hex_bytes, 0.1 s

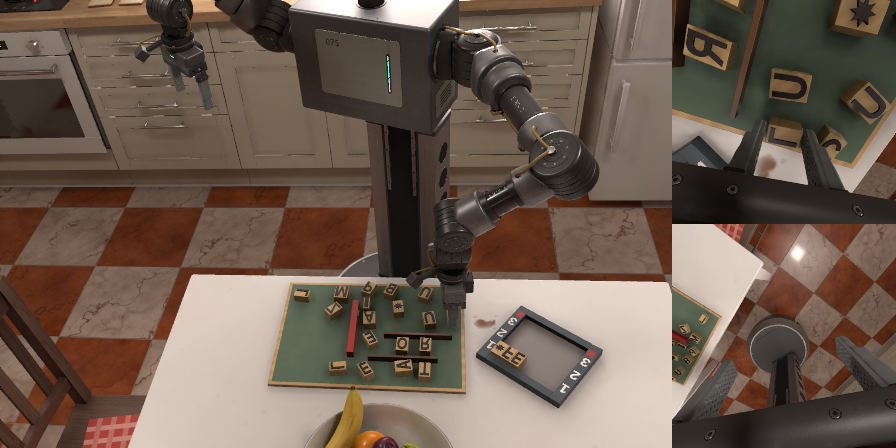R -407 808 1383, 0 100 0, -66 0 75, 110. L 136 1215 1036, 0 100 0, 0 0 100, 40. Camera 1999, -7 66 74, 99 10 0

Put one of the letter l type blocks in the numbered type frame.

800800800800800800000800800800800800800B82
